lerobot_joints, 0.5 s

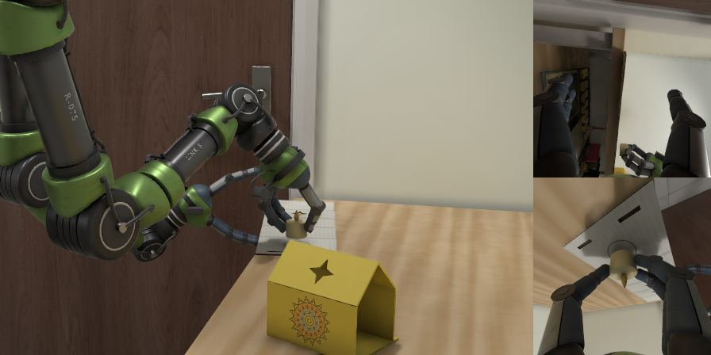R joints -37 12 105 -38 -89 -95, 544 51 45, 30 27 -91, -67 74 0, 30, tips 0 -23 145, 12 23 146, -12 24 146. L joints 36 -3 68 143 -81 45, 548 345 1, 97 -26 0, 0 0 100, 126, tips 0 75 145, 12 -74 147, -12 -74 146. Torso joints 545. Base. Camera 50 -1377 465, 29 93 -22, 96 -29 2
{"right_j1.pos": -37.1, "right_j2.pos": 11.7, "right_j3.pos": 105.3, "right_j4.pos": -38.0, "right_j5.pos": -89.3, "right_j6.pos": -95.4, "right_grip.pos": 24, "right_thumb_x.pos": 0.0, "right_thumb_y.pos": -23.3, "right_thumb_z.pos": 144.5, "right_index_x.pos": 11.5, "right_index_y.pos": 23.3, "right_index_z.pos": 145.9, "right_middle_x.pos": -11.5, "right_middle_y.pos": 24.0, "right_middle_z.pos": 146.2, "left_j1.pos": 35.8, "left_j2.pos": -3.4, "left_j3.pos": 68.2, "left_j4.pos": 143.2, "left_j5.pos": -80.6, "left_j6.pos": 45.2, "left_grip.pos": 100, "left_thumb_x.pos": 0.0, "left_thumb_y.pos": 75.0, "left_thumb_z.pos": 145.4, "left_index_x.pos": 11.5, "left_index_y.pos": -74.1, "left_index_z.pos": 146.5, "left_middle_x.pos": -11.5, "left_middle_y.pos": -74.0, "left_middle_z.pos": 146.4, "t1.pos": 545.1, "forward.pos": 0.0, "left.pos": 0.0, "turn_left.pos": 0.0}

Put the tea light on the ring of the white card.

{"right_j1.pos": -37.0, "right_j2.pos": 11.4, "right_j3.pos": 103.4, "right_j4.pos": -38.0, "right_j5.pos": -87.4, "right_j6.pos": -94.1, "right_grip.pos": 12, "right_thumb_x.pos": 0.0, "right_thumb_y.pos": -11.7, "right_thumb_z.pos": 140.8, "right_index_x.pos": 11.5, "right_index_y.pos": 13.7, "right_index_z.pos": 143.2, "right_middle_x.pos": -11.5, "right_middle_y.pos": 13.9, "right_middle_z.pos": 143.5, "left_j1.pos": 34.4, "left_j2.pos": -3.2, "left_j3.pos": 68.1, "left_j4.pos": 144.2, "left_j5.pos": -79.4, "left_j6.pos": 44.0, "left_grip.pos": 85, "left_thumb_x.pos": 0.0, "left_thumb_y.pos": 62.1, "left_thumb_z.pos": 145.5, "left_index_x.pos": 11.5, "left_index_y.pos": -61.0, "left_index_z.pos": 146.7, "left_middle_x.pos": -11.5, "left_middle_y.pos": -60.7, "left_middle_z.pos": 146.6, "t1.pos": 545.1, "forward.pos": 0.1, "left.pos": 0.0, "turn_left.pos": 0.0}
